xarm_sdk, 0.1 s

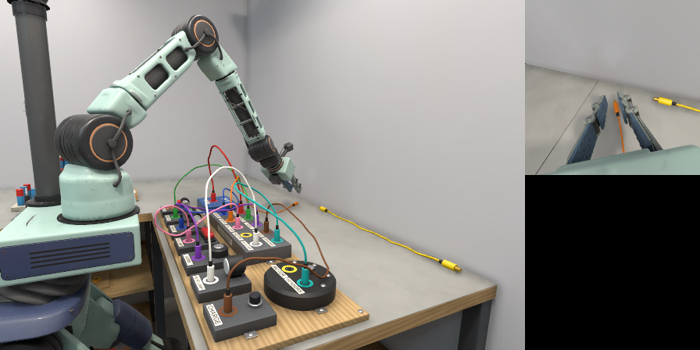R 654 304 63, 67 46 -58, 57 -82 0, 26. Base. Camera 86 -690 309, 40 90 -17, 92 -40 1
arm.set_servo_cartesian([653.9, 303.6, 63.3, 179.9, -54.3, 34.5])
arm.set_gripper_position(159)
base.move(0.0, 0.0, 0.0)

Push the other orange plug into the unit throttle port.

arm.set_servo_cartesian([658.4, 306.5, 41.2, 179.9, -55.0, 34.1])
